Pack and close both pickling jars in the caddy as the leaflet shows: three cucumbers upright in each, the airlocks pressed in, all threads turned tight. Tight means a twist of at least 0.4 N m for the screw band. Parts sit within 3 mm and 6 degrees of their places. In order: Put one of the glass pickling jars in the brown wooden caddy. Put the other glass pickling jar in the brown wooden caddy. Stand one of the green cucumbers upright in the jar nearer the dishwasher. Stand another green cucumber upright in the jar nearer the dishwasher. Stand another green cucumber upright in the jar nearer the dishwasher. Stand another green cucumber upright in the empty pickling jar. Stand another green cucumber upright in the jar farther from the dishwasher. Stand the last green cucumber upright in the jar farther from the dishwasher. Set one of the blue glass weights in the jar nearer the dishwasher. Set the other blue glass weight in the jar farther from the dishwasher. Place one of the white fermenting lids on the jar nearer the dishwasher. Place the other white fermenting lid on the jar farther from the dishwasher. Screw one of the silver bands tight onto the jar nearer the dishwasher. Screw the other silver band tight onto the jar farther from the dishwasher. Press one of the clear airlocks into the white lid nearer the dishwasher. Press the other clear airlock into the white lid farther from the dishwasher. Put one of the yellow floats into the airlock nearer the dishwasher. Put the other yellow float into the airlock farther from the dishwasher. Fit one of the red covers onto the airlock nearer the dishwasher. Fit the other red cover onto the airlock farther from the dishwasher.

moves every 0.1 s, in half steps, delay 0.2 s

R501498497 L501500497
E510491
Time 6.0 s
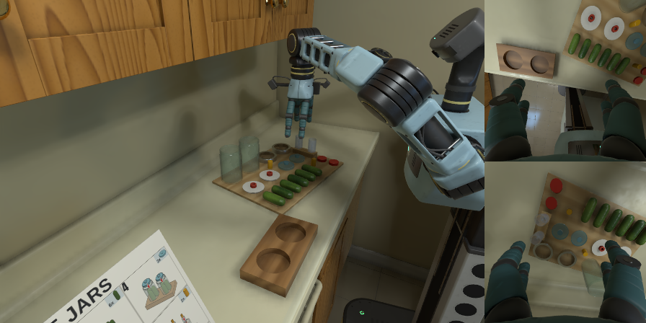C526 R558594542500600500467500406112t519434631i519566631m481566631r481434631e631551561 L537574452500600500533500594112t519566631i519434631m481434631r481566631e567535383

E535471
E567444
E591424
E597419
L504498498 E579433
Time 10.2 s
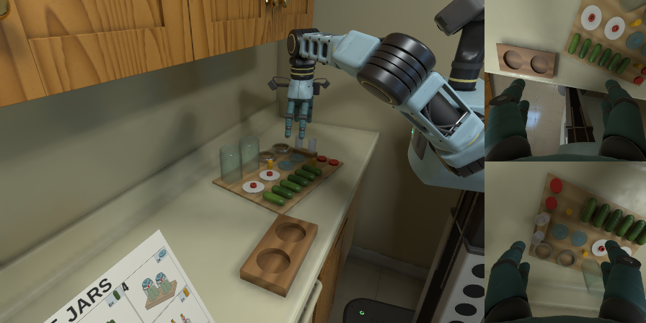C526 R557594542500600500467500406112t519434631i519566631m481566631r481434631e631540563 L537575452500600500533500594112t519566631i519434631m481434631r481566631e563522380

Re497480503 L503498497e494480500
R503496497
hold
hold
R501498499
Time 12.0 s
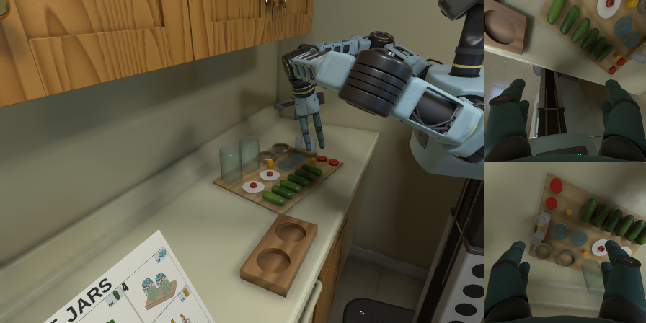C526 R558594542500600500467500406112t519434631i519566631m481566631r481434631e631536564 L556586464541588523494478597112t519566631i519434631m481434631r481566631e554533378

L584508542500424387500e482636465
Re496500498 L569496534490420376500e495640456
L548486526481418366500e511644450
L525480515473420357500e527638440
L500482506465424351500e543634437
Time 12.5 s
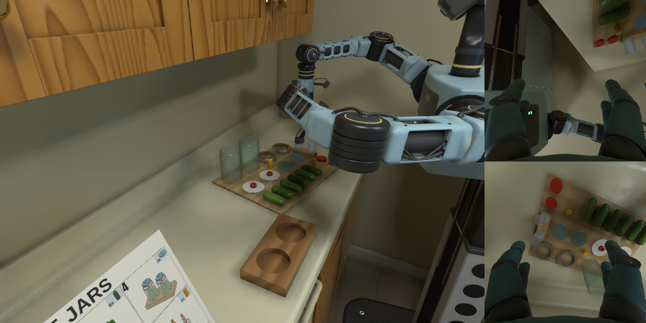C526 R557594542500600500467500406112t519434631i519566631m481566631r481434631e631536564 L570587472573547550441504581112t519566631i519434631m481434631r481566631e551559371

L476490495458430344500e557624432
L455502484454436339500e570612431
L439518472454444336500e578594429
L430536458454450336500e586576428
L427554450457456339500e588558431
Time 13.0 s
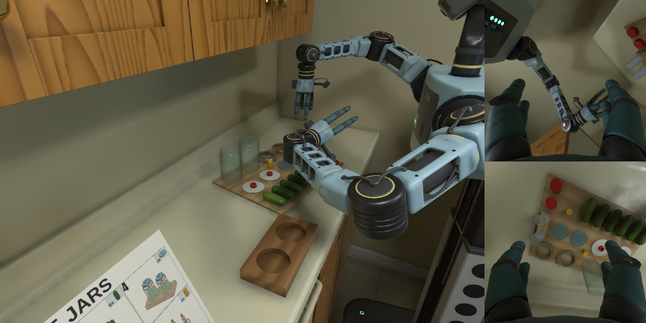C526 R558594542500600500467500406112t519434631i519566631m481566631r481434631e631536564 L564584472555487583469589534112t519566631i519434631m481434631r481566631e561582357

L431570441459462342500e588542433
L437582436465466348500e584524438
L445588434470470357500e578512443
L456592434474472367500e570502450
L469590436478474377500e562492455
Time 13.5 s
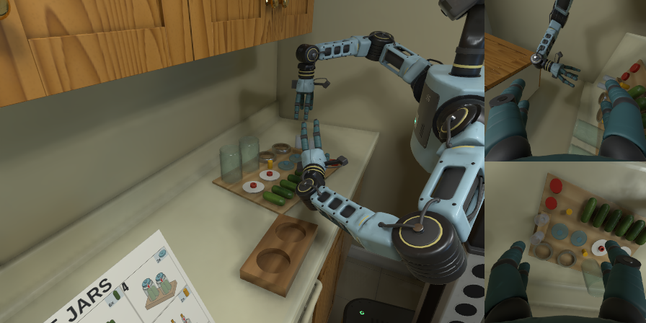C526 R558594542500600500467500406112t519434631i519566631m481566631r481434631e631536564 L550598460509477597561578512112t519566631i519434631m481434631r481566631e578590343

L480586440481476390500e553486460
L490578444485480403500e543482467
L495570450487482417500e534482475
L499558460489486432500e526484481
L502546469491488446500
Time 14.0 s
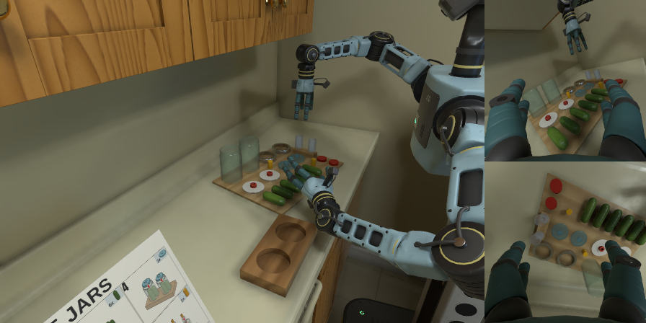C526 R558594542500600500467500406112t519434631i519566631m481566631r481434631e631536564 L545614450485491598595526517112t519566631i519434631m481434631r481566631e589587335

L504532478495490462500
L504518486497494479500
hold
L503502497499500496500
hold
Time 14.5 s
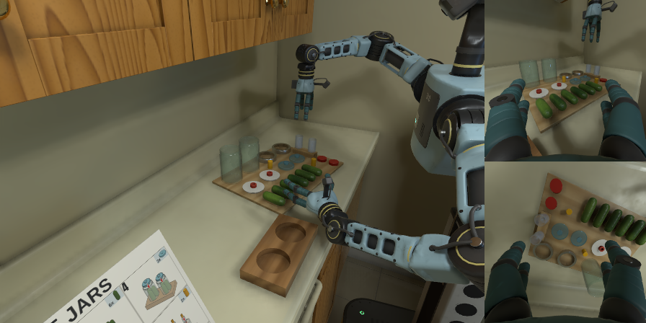C526 R558594542500600500467500406112t519434631i519566631m481566631r481434631e631536564 L545620445477500597597501523112t519566631i519434631m481434631r481566631e591585333

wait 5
L504498499
hold
hold
L503498500
L503498500
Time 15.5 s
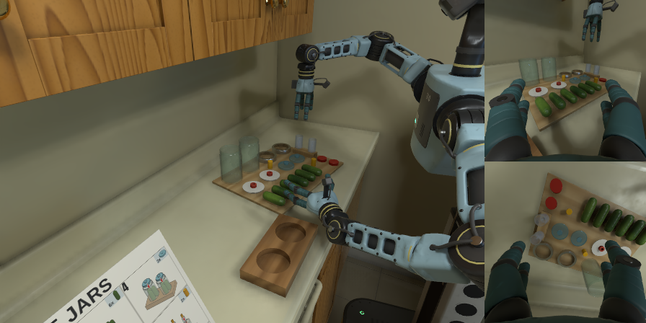C526 R558594542500600500467500406112t519434631i519566631m481566631r481434631e631536564 L545620445478500597597500522112t519566631i519434631m481434631r481566631e591584333

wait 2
R503500497500498500500
R504500496500490500500
R505504493497478500500
R508506490497462500500e497520506
R508510488494446500500e497528508
R511514485494432500500e498534510
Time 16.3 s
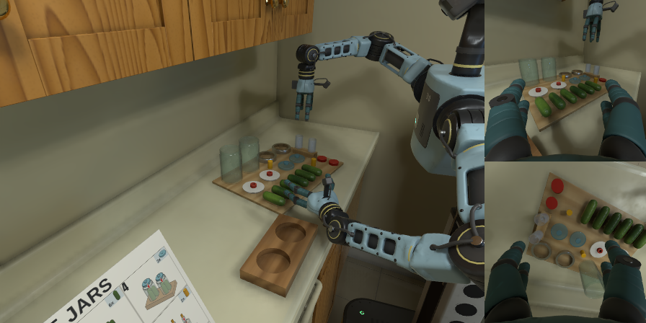C526 R558594541500600499476499403112t519434631i519566631m481566631r481434631e631537564 L545620445478500597597500522112t519566631i519434631m481434631r481566631e591584333

R513514485493418501500e499538511
R518516484491404502500e504542513
R519516485490392504500e506546513
R522516488491382505500e509550513
R524516494491376508500e512554513
